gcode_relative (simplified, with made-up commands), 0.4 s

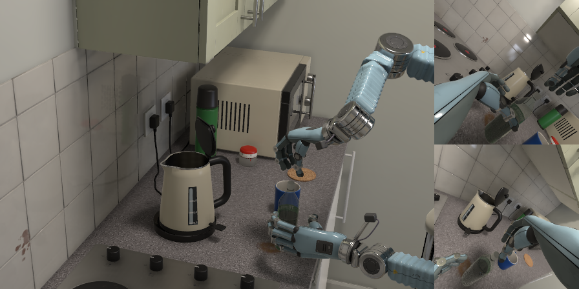R 420 216 246, 0 0 -100, 98 -18 0, 34, tips 16 64 127, 25 114 127, 7 115 128, -11 115 123, -28 118 106. L 373 252 128, 71 -70 -8, -70 -71 0, 85, tips 16 -38 127, 25 -140 128, 7 -140 127, -11 -141 122, -28 -143 106. Camera -345 1412 943, 59 -69 -41, -75 -66 4

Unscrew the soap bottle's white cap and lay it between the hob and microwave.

T1 G91 G1 X0.0 Y0.0 Z0.0 A0.0 B0.0 C0.0 S34.0
T2 G91 G1 X13.8 Y-12.3 Z-4.6 A0.0 B0.0 C0.0 S82.8
T2 M100 (thumb) -0.1 -2.1 0.0
T2 M100 (index) 0.0 2.2 0.0
T2 M100 (middle) 0.0 1.2 0.0
T2 M100 (ring) 0.0 1.2 0.0
T2 M100 (little) -0.3 1.2 -0.1
